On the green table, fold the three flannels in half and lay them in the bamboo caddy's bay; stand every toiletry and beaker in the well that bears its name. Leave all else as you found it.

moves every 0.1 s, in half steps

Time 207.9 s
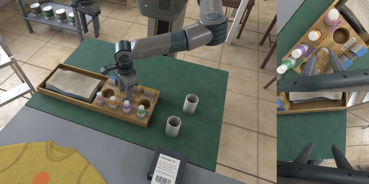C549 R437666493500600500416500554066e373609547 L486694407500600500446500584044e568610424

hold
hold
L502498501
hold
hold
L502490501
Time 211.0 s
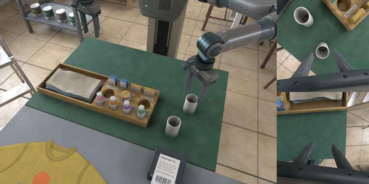C549 R437666493500600500416500554066e373609547 L560679400500600500446500584070e637604435

L506512502
hold
hold
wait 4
L497498501
hold
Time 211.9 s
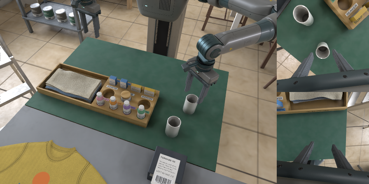C549 R437666493500600500416500554066e373609547 L560680400500600500446500584070e637605435

hold
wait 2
L501502503
L501508503
L502516501
L502522501
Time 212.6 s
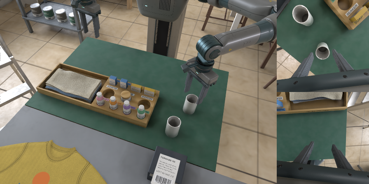C549 R437666493500600500416500554066e373609547 L560682400500600500446500584070e637605435

L502530501
L501536503e495510496
L501540503
L499540502
L502538501
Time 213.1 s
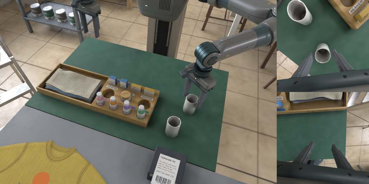C549 R437666493500600500416500554066e373609547 L560689400500600501446500584070e637608434

L500532500
L502524501
L501516503
hold
hold
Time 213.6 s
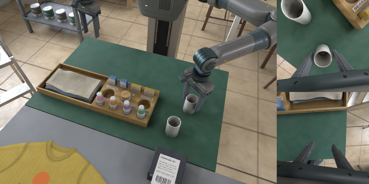C549 R437666493500600500416500554066e373609547 L560695400500600501446500584070e636610434

L500500500
hold
hold
hold
L501498503498500499496
hold
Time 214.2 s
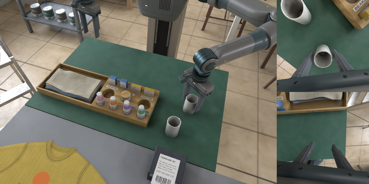C549 R437666493500600500416500554066e373609547 L560695399500600500446500584068e636611434

L501498503500500500496
L501498503500500500496
L499498502500500500496
L499498502500500500496
L499498502500500500496
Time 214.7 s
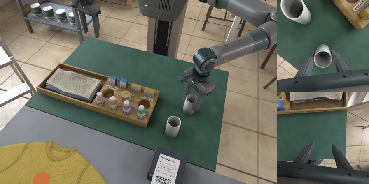C549 R437666493500600500416500554066e373609547 L560695399500600500446500584058e636611434

L502498501500500500496
L502498501500500500496
hold
L501498503500500500496
hold
L501498503500500500505
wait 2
L499494502
L499490502
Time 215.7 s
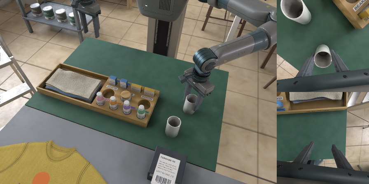C549 R437666493500600500416500554066e373609547 L560695400500600500446500584054e636611434

L500484500
L500478500
L502464501
L501448503
L501436503
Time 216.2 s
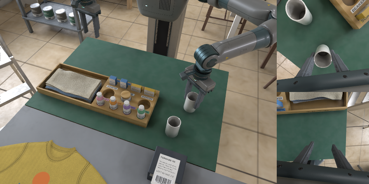C549 R437666493500600500416500554066e373609547 L561690399500600500446500584054e637609434

L498430504e500466504
L499430502
L497428503
L490430504
L474432506
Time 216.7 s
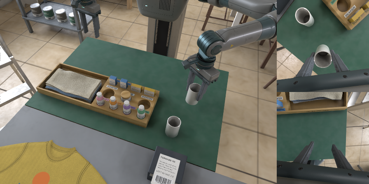C549 R437666493500600500416500554066e373609547 L560675400500600500446500584054e637602435

L446450510
L420472516
L401488519e416482467
L394496521e407482468
L394496521
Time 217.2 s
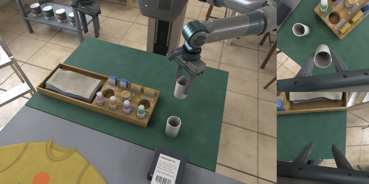C549 R437666493500600500416500554066e373609547 L544669402501600500446500584054e624597430

L394498521
L394498521
L394498521
L394498521e398494483
L392496520e397494487
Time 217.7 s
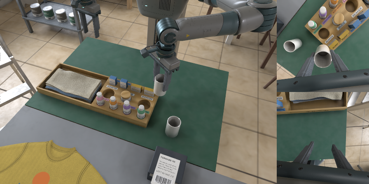C549 R437666493500600500416500554066e373609547 L521669406501600501446500584054e604596425

L394496521e395494491
L394498521e396496495
L394498521e394500499
L394498521
L394498521
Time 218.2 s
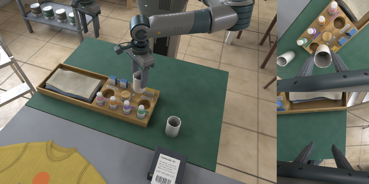C549 R437666493500600500416500554066e373609547 L499669410501600501446500584054e582595424

L394498521
L394498521
L395496519e391506522
L396498519e391506526
L401502519
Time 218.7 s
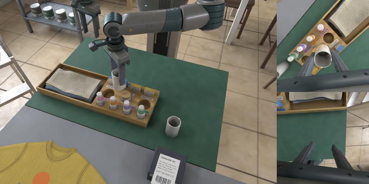C549 R437667493500600500416500554066e373609547 L476669413501600501446500584054e559596428

L422516515
L445532512
L472538505
L490540504
L499538502
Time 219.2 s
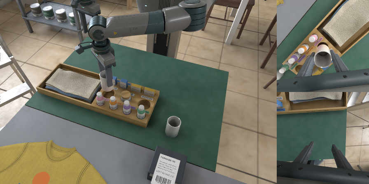C549 R437666493500600500416500554066e373609547 L464675415501600500446500584054e548601431

L502538501
L502532501
L504528502
L504520502
L504514502
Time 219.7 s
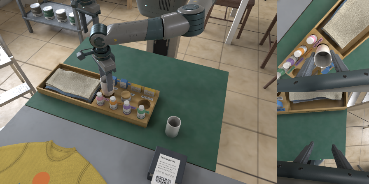C549 R437666493500600500416500554066e373609547 L464683415501600500446500584054e548605430

L502508501
hold
hold
hold
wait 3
L506496502e497498501
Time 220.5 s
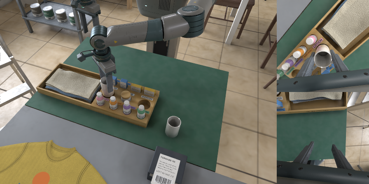C549 R437666493500600500416500554066e373609547 L464684415501600500446500584054e547606430

Le497498501
hold
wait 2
L503498499
hold
L503502499
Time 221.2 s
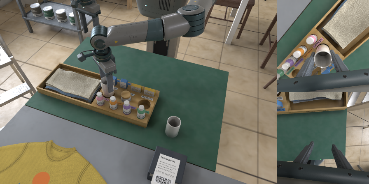C549 R437666493500600500416500554066e373609547 L464684415501600500446500584054e548606430

L504504502
L504508502
L504510502
L504514502
L502518501
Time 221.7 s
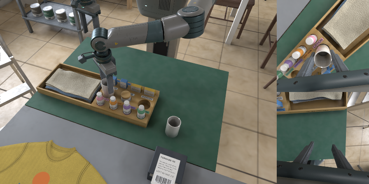C549 R437666493500600500416500554066e373609547 L465687415501600500446500584054e548607430

L502520501
L502520501
L502518501
L504514502
L504512502
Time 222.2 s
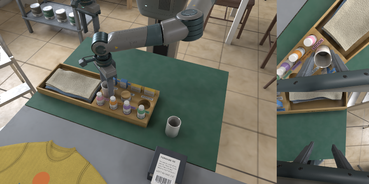C549 R437666493500600500416500554066e373609547 L465691415500600500446500584054e547610429

L504508502
hold
hold
hold
L502498501500500500516
hold
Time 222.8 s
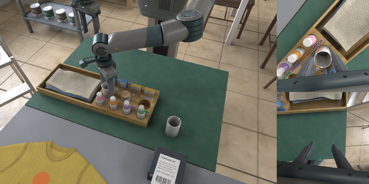C549 R437666493500600500416500554066e373609547 L465692415500600500446500584063e548611429

hold
hold
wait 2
L503490503
L503480503e497486503
L502466501
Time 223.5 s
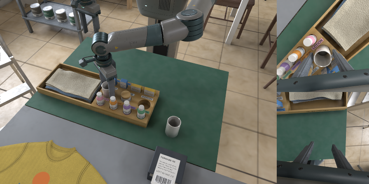C549 R437666493500600500416500554066e373609547 L465690415501600500446500584070e547610429

L502456501
L502442501
L504432502
L507426499
L516426494
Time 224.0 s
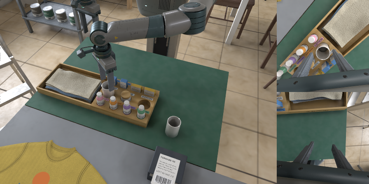C549 R437666493500600500416500554066e373609547 L465678415500600500446500584070e548603430

L540442478e528468495
L566464461
L587484448
L596494441
L599498440e580502479
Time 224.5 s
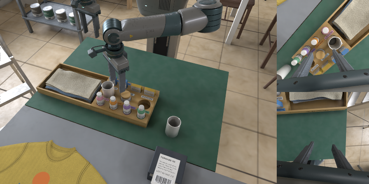C549 R437666493500600500416500554066e373609547 L479672406500600500446500584070e560599427

L599500440e579502483
L599500440e580506486
L599500440e576506489
L599500440
L601500440
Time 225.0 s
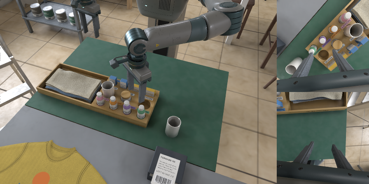C549 R437666493500600500416500554066e373609547 L500672393500600500446500584070e578599424

L601500440
L601500440
L599500440e561508500
L599500440e558504502
L599500440
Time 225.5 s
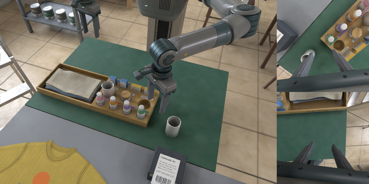C549 R437666493500600500416500554066e373609547 L520673380500600501446500584070e592601423

L597502439
L591508443
L581516452
L557526467
L530532485
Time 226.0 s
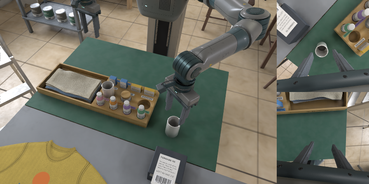C549 R437666493500600500416500554066e373609547 L537676370500600501446499584070e602604424

L510528496e500510500
L503522499e496506500
L502512501e496504500
hold
hold
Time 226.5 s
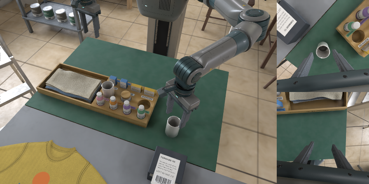C549 R437666493500600500416500554066e373609547 L537680369500600500446500584070e603605423

L501500503
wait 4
L499498502
hold
hold
hold
L501502503
L501508503
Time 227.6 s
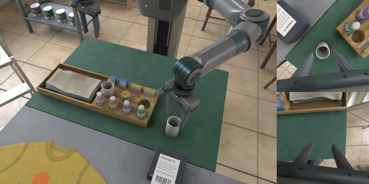C549 R437666493500600500416500554066e373609547 L537681369501600500446500584070e602606423

L501516503
L502524501
L502530501
L502536501
L499538502
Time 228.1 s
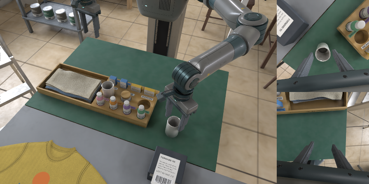C549 R437666493500600500416500554066e373609547 L537687369501600500446500584070e602609423

L499540502
L499538502
L502532501
L502524501
L502516501
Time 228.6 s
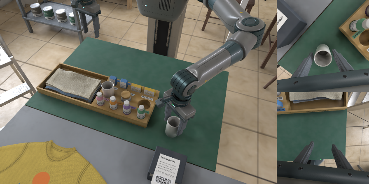C549 R437666493500600500416500554066e373609547 L537694369501600501446500584070e602613423

L499508502
hold
L501500503
hold
hold
hold
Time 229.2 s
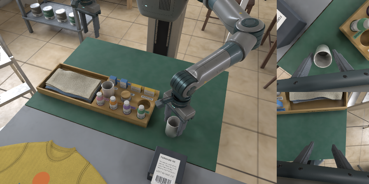C549 R437666493500600500416500554066e373609547 L537695369501600500446500584070e602614423

L501498503499500502496
hold
L501498503500500500496
hold
L502498501500500500496
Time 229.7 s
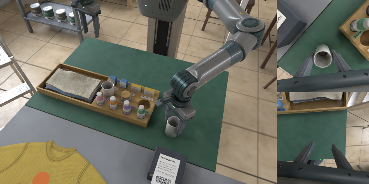C549 R437666493500600500416500554066e373609547 L537695369500600500446500584058e602614423

hold
L502498501500500500496
hold
L501498503500500500496
hold
L501498503500500500496
L501498503500500500505
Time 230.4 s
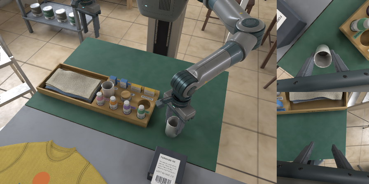C549 R437666493500600500416500554066e373609547 L537695369500600500446500584055e602614423

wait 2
L501494503
L501492503
L499484502
L500478500
L500462500e493476501
L502448501e495468502
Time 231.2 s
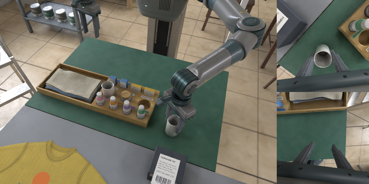C549 R437666493500600500416500554066e373609547 L537692369500600500446500584055e602612423

L501436503e497466503
L500432506
L489432517
L474440530
L455456551
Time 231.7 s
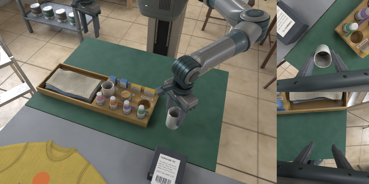C549 R437666493500600500416500554066e373609547 L535679371500600500446500584055e602605423

L438476565
L430490575e468490498
L427496580e464488498
L427498580e461488499
L427498582
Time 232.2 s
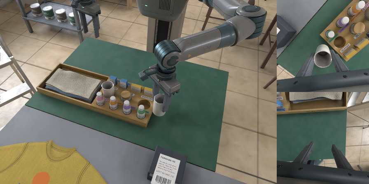C549 R437666493500600500416500554066e373609547 L521676385501600500446500584055e597601423

L427500580
L432504575
L450516557
L467528538
L485532520
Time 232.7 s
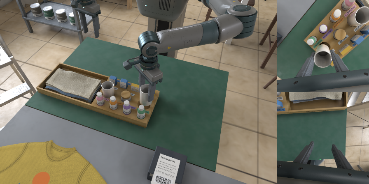C549 R437666493500600500416500554066e373609547 L508679399501600500446500584055e589602423

L494530508
L500522504
L501514503
hold
L502502501
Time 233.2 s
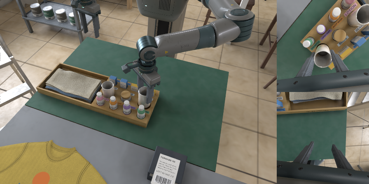C549 R437666493500600500416500554066e373609547 L507684400500600500446500584055e588605422

hold
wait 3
L502498501
L502502501
L502504501
L502508501e496500500
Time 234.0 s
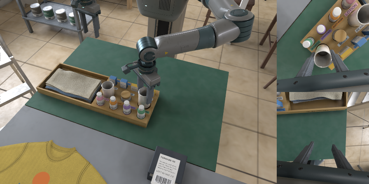C549 R437666493500600500416500554066e373609547 L507685400500600500446500584055e588605422

L502510501
L502514501
L503518503
L504520502
L504520502
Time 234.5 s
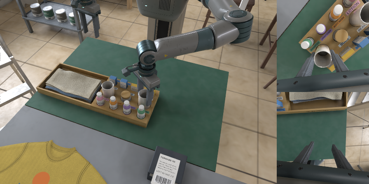C549 R437666493500600500416500554066e373609547 L507688400500600500446500584055e588606422

L502518501
L502514501
L502510501
L501508503
hold
